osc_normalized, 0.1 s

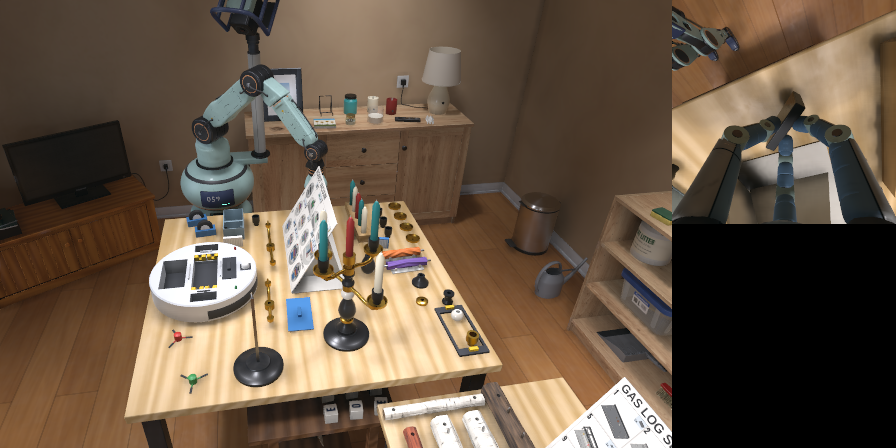R 333 410 46, 0 -1 -100, 79 61 -1, 16, tips 0 -13 149, 14 11 148, -14 11 148. Base. Camera 2087 140 1080, -83 17 -53, 19 98 2

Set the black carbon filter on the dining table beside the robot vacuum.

[0.000, 0.000, 0.000, 0.000, 0.000, 0.000, 0.99, 0.000, 0.000, 0.000, 0.004, -0.014, 0.000, -0.005, -0.007, 0.000, 0.000, 0.000, 0.000]
